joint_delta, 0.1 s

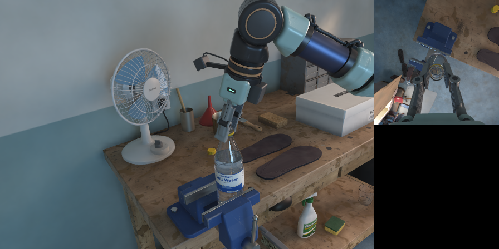R joints -55 15 106 -9 -105 -154, 299 365 273, 28 13 -95, 43 -90 0, 26. Torso joints 537. Camera -138 686 544, 81 -42 -42, -50 -86 -11

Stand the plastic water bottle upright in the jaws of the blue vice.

R483524463497511517495
